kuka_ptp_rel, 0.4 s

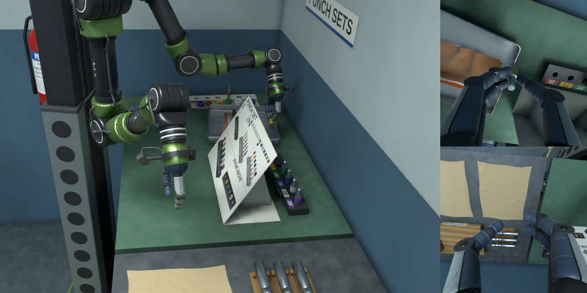R joints 44 -7 138 -15 -94 -162, 307 -478 1138, 0 0 -100, -37 93 0, 34, tips 0 -26 146, 12 25 147, -12 25 147. L joints 20 18 77 40 -92 95, 571 327 960, 0 0 -100, 38 -92 0, 7, tips 0 13 145, 12 -11 146, -12 -11 147. Torso joints 799. Base. Camera 453 -1310 1798, -5 85 -52, 100 8 4

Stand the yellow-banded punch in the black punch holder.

R: GRIP(34.3)
L: PTP_REL {A1 -6.36, A2 2.41, A3 -4.16, A4 -0.21, A5 -1.34, A6 -4.25}
L: GRIP(0.0)
